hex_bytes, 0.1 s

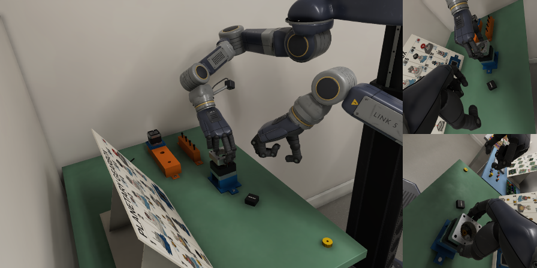R 18 502 804, 0 100 0, 44 0 -90, 55, tips 15 11 124, 23 80 125, 6 80 125, -10 42 56, -22 42 51. L 142 436 650, 0 100 0, 87 0 -49, 27, tips 16 -18 107, 16 -76 108, 6 -44 74, -10 -40 66, -22 -39 60. Base. Camera 607, -4 47 88, 100 9 0

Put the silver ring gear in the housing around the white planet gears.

80080181180080080094C800800800800800800800800800800800800800800800800800800800800800B7A800800800800800800800800800800800800800800800800800800
